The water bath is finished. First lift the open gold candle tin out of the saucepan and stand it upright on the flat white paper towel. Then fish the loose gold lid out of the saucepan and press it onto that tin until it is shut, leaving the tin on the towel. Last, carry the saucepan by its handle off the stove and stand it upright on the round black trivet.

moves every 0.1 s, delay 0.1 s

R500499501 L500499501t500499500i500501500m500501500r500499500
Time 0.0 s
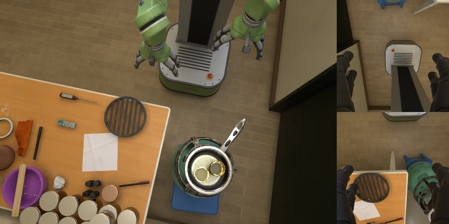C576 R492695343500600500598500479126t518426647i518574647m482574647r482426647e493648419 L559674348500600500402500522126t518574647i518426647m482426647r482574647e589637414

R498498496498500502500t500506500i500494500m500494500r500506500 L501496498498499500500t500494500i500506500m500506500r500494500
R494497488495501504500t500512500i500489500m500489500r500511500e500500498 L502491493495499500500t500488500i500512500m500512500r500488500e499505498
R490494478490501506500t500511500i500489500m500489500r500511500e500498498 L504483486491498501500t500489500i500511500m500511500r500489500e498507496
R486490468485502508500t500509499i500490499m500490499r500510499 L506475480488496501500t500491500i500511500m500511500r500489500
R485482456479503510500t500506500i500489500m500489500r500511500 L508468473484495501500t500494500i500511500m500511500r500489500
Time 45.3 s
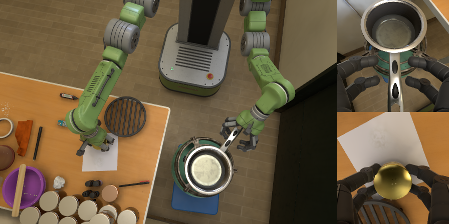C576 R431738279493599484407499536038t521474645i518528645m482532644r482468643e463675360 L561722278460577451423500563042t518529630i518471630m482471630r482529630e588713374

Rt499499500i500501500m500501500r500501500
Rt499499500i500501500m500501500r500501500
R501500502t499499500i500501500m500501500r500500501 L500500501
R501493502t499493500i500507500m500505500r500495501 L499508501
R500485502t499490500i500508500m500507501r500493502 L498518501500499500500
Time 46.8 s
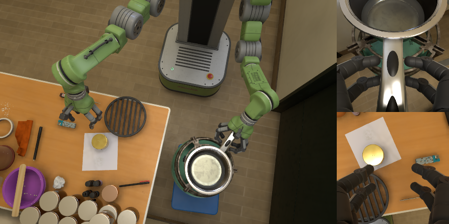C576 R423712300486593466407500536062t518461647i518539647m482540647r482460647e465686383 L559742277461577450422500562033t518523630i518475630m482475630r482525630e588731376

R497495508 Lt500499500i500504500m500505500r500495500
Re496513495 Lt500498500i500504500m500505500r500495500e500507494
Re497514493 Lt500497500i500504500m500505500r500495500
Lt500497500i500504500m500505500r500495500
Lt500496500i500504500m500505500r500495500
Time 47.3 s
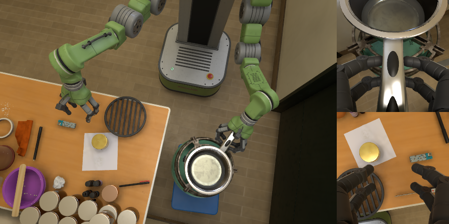C576 R421710303485592463407500536062t518461647i518539647m482540647r482460647e464690385 L559743277461577450422500562024t518520631i518481630m482482630r482518630e587733375

Lt500496500i500504500m500505500r500495500
L501499501t500496500i500504500m500505500r500495500
Lt500496500i500504500m500505500r500495500
Lt500496500i500504500m500505500r500495500
Lt500496500i500504500m500505500r500495500
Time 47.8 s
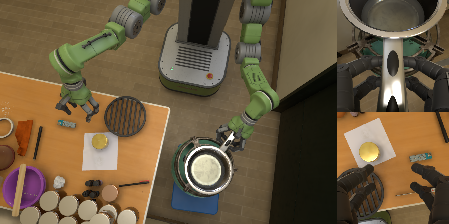C576 R421710303485592463407500536062t518461647i518539647m482540647r482460647e464690385 L559743277461577450422500562012t518514631i518486630m482490630r482510630e588733375

Lt500496500i500504500m500505500r500495500
Lt500496500i500504500
Lt500495500i500504501
Lt500495500i500504500
Lt500498498i500504498m500506497r500494497
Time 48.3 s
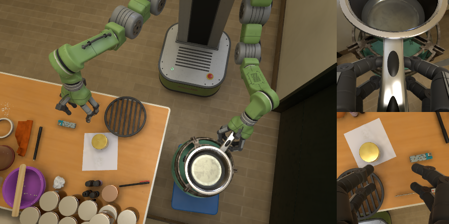C576 R421710303485592463407500536062t518461647i518539647m482540647r482460647e464690385 L559743277461577450422500562000t518508631i518492630m482494632r482507631e588733375

L498499502499498501500t500489492i500517488m500519487r500481487
L496498504499495501500t500492494i500513491m500516490r500484490
L493498505498493502500t500497498i500506497m500508495r500492495
L492497505496492502500t500501500i500501500m500504498r500496498
L492497506495492503500t500496498i500507496m500511494r500490494
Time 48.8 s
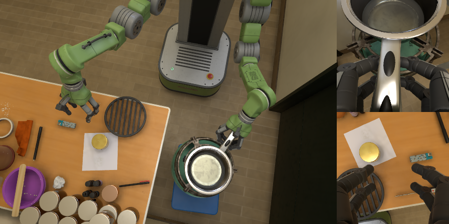C576 R421710303485592463407500536062t518461647i518539647m482540647r482460647e464690385 L558742278463576447418500557000t518506630i518495629m482494631r482506631e587734378

L492496505494492503500t500488491i500517487m500521484r500479484
L493496504494493503500t500484488i500523481m500526478r500474478
L494494503494494503500t500482485i500525477m500529474r500470474
L497488502t500480483i500528473m500532469r500468469
L499482502t500478480i500531469m500534466r500467466
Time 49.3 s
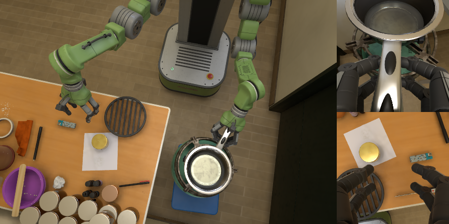C576 R421710303485592463407500536062t518461647i518539647m482540647r482460647e464690385 L554741280467570436411500546000t518505630i518495630m482495630r482505630e585738385

L499477502t500477477i500533464m500536461r500465461
L499474503497500501500t500476476i500534462m500536459r500464459
L497473504m500537459r500463459
L496474505
L495479504
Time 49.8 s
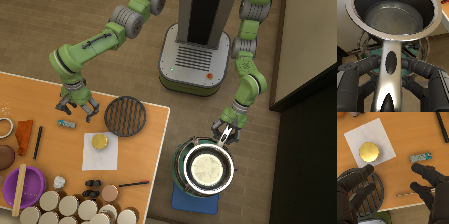C576 R421710303485592463407500536062t518461647i518539647m482540647r482460647e464690385 L553731281468569435411500545000t517504630i518495630m482495630r482505630e584735382

L497484503m500537458
L498491503
L500495502497500502500t502475476
hold
hold
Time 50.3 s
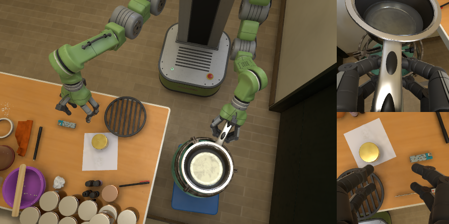C576 R421710303485592463407500536062t518461647i518539647m482540647r482460647e464690385 L551725282468569435411500545000t517504630i518495630m482495631r482505631e583733380

Lt499476476
hold
R497498503 L497498504i500535461e500495506
R492496505 L491498508497501501500e498496509
R487493508 L483497513e495500509
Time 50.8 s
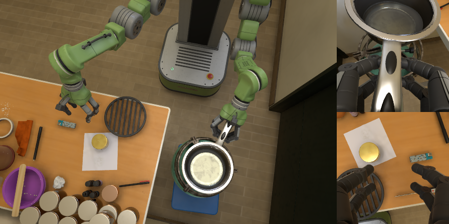C576 R420710303486592464407500536062t518461647i518539647m482540647r482460647e463689385 L551725282467569435411500545000t517504630i518495630m482495631r482505631e583732380

R484493509 L476499519497502501500t502476475
R483492508 L468497522497503501500
R486494508 L463497526498504501500
R491495506 L460497528498504502500
L459498529498504502500t500476475r500463458
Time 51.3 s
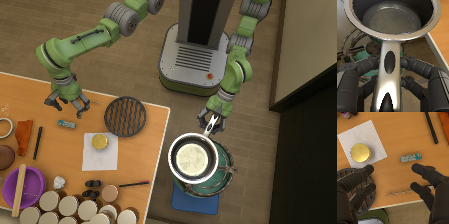C576 R412707307486592463407500536062t518461647i518539647m482540647r482460647e459687387 L537725291465568436412501548000t518503630i518494630m482495631r482505631e579733386

L459498529498503501500i500536460
R501499501 L459497528498503501500m500538458r500462458
L459498528498504502500
L459497529498504502500m500538457
L459497529498504501500t500476475r500462457
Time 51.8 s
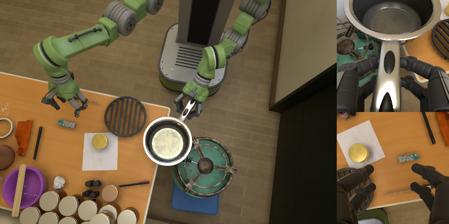C576 R411707308486592463407500536062t518461647i518539647m482540647r482460647e459686387 L514726306461568438415500553000t518503630i518494630m482495631r482504631e573734392

L459497528498504501500
L459498528498504502500
L459497528498504502500
L460497528498504502500
L462497527498503502500
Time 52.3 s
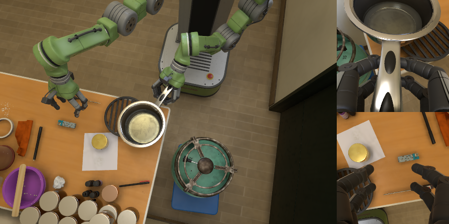C576 R411707308485592463407500536062t518461647i518539647m482540647r482460647e459686387 L492726321457568441419501559000t517503630i518494630m482495631r482504631e565733395

L467498524498503502500
L473500519
L482505513498502502500
L492509507
L499511503
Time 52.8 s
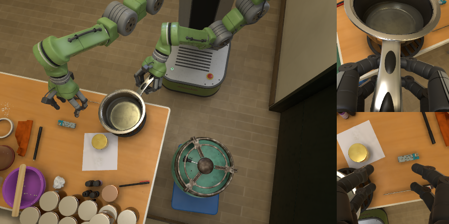C576 R411707308486592463407500536062t518461647i518539647m482540647r482460647e459686387 L475727332455568442422501562000t517503630i518494630m482495631r482504631e558731397

L502509502
L502505501499500501500
L502503501502500499500
L502501502505500497500
L502500502506500495500
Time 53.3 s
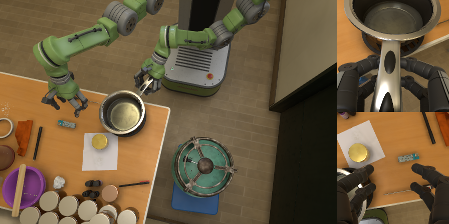C576 R411707308485592463407500536062t518461647i518539647m482540647r482460647e459686387 L475733333456570444422500562000t517503630i518494630m482495631r482504631e559732398

L502500502505500496500t501491492i500518488m500517487r500483487
Lm500518487r500482487
Lt501487489i500522483m500522482r500478482
Lt500479481i500531471m500531469r500469470
hold
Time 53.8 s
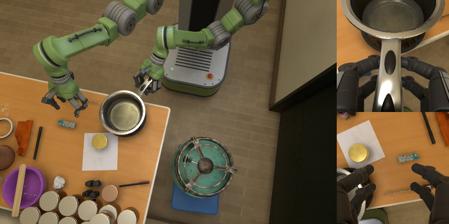C576 R411707308486592463407500536062t518461647i518539647m482540647r482460647e459686387 L475733333459576449422500562000t518505630i518495630m482495631r482505631e556730396

Lt500480483i500529473m500530471r500471472
L501501501502500498500t501480483r500470472
R502498500 L502502500t501480482i500530472r500470471
Lt501480483i500530473
hold
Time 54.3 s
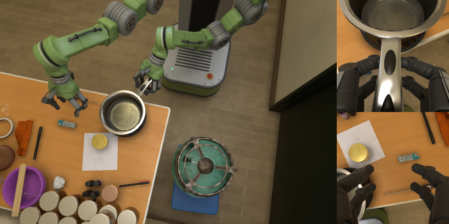C576 R411707308486592463407500536062t518461647i518539647m482540647r482460647e459686387 L476734333461578451422500562000t518504630i518495630m482495631r482504631e555729395

hold
Lt500481483i500529473r500471472
Lt500484485i500526477m500526475r500474476
Lt500486487i500522480m500523479r500477479
Lt499487488i500521482m500522480r500479481
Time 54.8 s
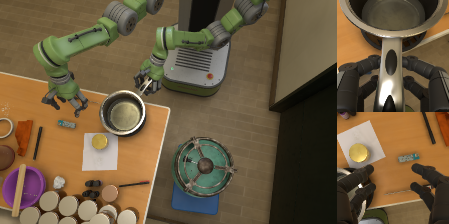C576 R411706308486592463407500536062t518461647i518539647m482540647r482460647e459686386 L476734333461578451422500562000t519504630i518495630m482495631r482504631e555729395

Lt499489489i500518484m500519482r500481482
Lt500493492i500514487m500515486r500486486
Lt500507498i500497496m500498495r500503495
Lt500525502i500476502m500477501r500524501
Lt500530505i500468504m500469503r500531504
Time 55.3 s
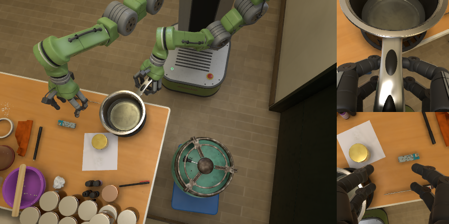C576 R411706308486592463407500536062t518461647i518539647m482540647r482460647e459686386 L476734333461578451422500562000t518507627i518495627m482494628r482506627e555729395

Lt500522504i500474504m500475504r500525504
Lt500508501i500488501m500488501r500512501
L501495501i500497500m500497500r500503500
L502488500t500498500i500501500r500499500
L503479500t500497499m500501500
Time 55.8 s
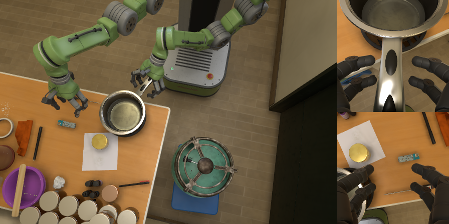C576 R411706308486592463407500536062t518461647i518539647m482540647r482460647e459686386 L476733333461578451422500562054t518535632i518466631m482466631r482534631e555729395

L503472500r500498500
L504465503i500501500m500502500
L506460507i500501500
L507460509t500499500r500499500
L507462510i500501500
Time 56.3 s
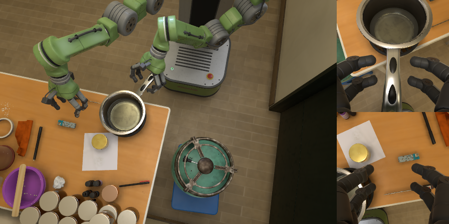C576 R411707308486592463407500536062t518461647i518539647m482540647r482460647e459686386 L477718334461577451422500562049t518533631i518467631m482467631r482533631e551722393

L507469509t500499500i500502500m500501500r500499500
L506477506
L504487503
L502494502
hold
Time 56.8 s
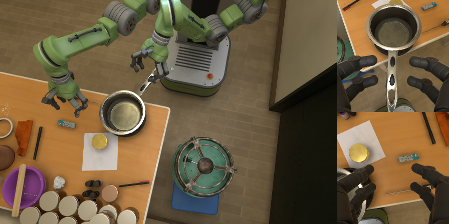C576 R411706308486592463407500536062t518461647i518539647m482540647r482460647e459686386 L480704338461577451422500563046t518531631i518469631m482468631r482532631e548714392

hold
hold
hold
hold
hold
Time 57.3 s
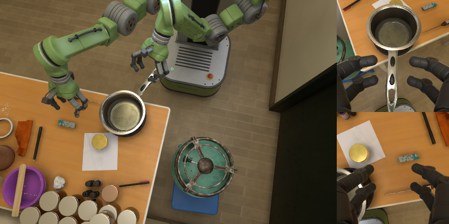C576 R411706308486592463407500536062t518461647i518539647m482540647r482460647e459686386 L480704338461578451422500562046t518531631i518469631m482468631r482532631e548714392

hold
hold
hold
hold
hold
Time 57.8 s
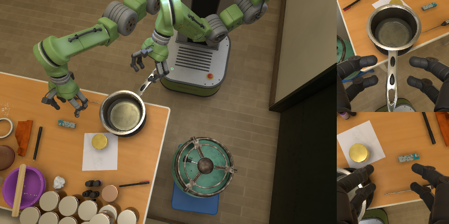C576 R411706308486592463407500536062t518461647i518539647m482540647r482460647e459686386 L480704338461578451422500562046t518531631i518469631m482468631r482532631e548714392

hold
hold
hold
hold
hold
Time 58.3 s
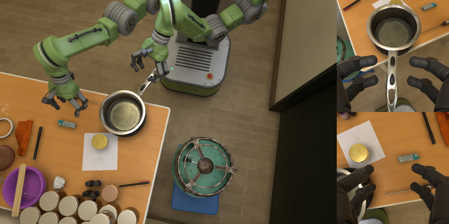C576 R411706308486592463407500536062t518461647i518539647m482540647r482460647e459686386 L480704338461578451422500562046t518531631i518469631m482468631r482532631e548714392

done
